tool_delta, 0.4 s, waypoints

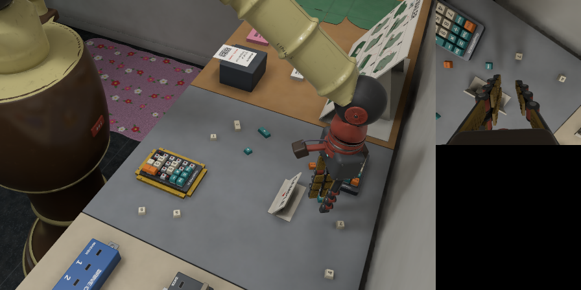R 227 699 483, -2 100 0, 13 1 -99, 27. Base. Camera 779, 0 74 67, 100 0 0

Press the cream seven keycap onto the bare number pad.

R550528535499501522500 B500500500
